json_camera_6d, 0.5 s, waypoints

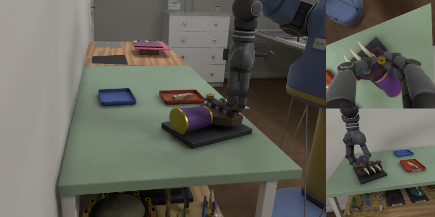R 211 -18 950, -3 94 35, -23 33 -91, 17, tips 0 -22 176, 15 17 178, -15 18 178. Camera 1225, 3 -94 -34
{"arm": {"position": [0.211, -0.018, 0.950], "rotation": [0.973, 0.110, -0.205, -0.230, 0.332, -0.915], "gripper": 0.017, "thumb": [0.000, -0.022, 0.176], "index": [0.015, 0.017, 0.178], "middle": [-0.015, 0.018, 0.178]}}

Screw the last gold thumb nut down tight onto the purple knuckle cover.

{"arm": {"position": [0.208, -0.019, 0.949], "rotation": [0.740, -0.210, 0.639, 0.671, 0.278, -0.687], "gripper": 0.021, "thumb": [0.000, -0.022, 0.176], "index": [0.015, 0.021, 0.178], "middle": [-0.015, 0.021, 0.178]}}
